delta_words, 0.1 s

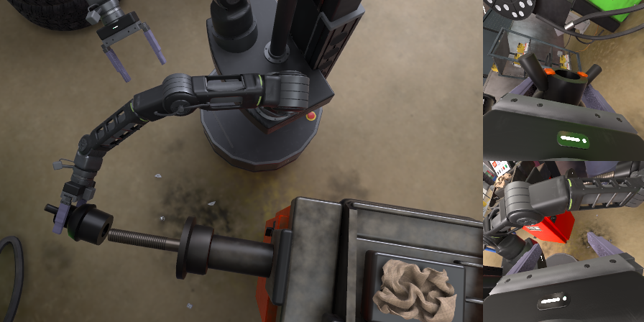R -273 941 464, 43 59 -68, -90 29 -32, 110. L -536 1118 25, -36 30 -88, 4 95 31, 97. Camera 1831, 1 98 20, 100 -1 0

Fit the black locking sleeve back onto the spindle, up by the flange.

R right 0 tipaway 0 L right 2 down 5 near 6 tipaway 0 close 10
